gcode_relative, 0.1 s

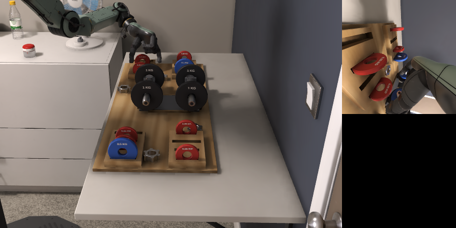R 631 77 99, -41 -67 -62, 85 -53 2, 68, tips 20 -3 149, 20 115 150, 8 52 90, -13 48 79. Base. Camera -144 -1385 738, 46 75 -48, 85 -52 1

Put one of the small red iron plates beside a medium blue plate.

G91 G1 X-2.3 Y3.7 Z-9.8 A-0.2 B0.0 C0.0 S68.2
